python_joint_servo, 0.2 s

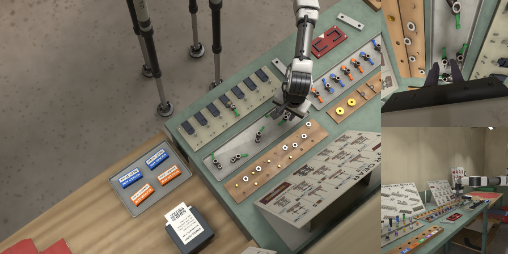R joints -66 89 92 100 -89 -88 23, 735 139 904, 0 0 -100, -84 -54 1, 27. Torso joints 667. Base. Camera 1161 -326 2236, -36 10 -93, 40 92 -5
arm.servo_j([-1.149, 1.562, 1.614, 1.749, -1.559, -1.532, 0.401])
arm.gripper.move(0.027)
torso.move(0.667)
base.move(0.000, 0.000, 0.000)

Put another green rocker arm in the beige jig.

arm.servo_j([-1.148, 1.551, 1.625, 1.747, -1.546, -1.524, 0.401])
